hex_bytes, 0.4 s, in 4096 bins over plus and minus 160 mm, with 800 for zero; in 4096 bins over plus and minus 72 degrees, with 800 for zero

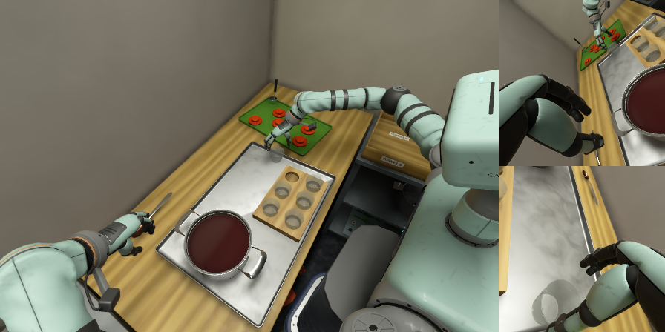R 107 676 688, 1 100 -1, -96 0 -26, 76, tips 13 -5 105, 18 84 105, 3 83 105. L -226 464 204, 1 98 18, -31 18 -94, 27, tips 12 -19 105, 17 -58 105, 4 -59 105. Base. Camera 772, -1 76 65, 100 2 0

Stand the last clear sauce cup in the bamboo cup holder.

7BA81F8348008008000E18008008008008008008008008008048017FC800800800ACC800800800800800800800800800800800800
